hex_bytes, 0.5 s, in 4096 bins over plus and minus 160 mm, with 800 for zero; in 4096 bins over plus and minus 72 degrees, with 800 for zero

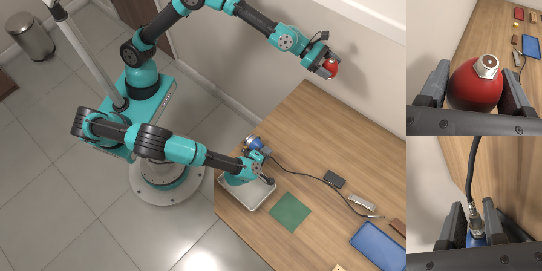R 44 1333 612, 62 45 64, -33 89 -32, 24. L 296 1068 810, 75 35 -56, -60 1 -80, 60. Camera 1396, -14 87 47, 99 16 0

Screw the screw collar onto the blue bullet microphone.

8008017FF8057FF803DD180080280180080080076E
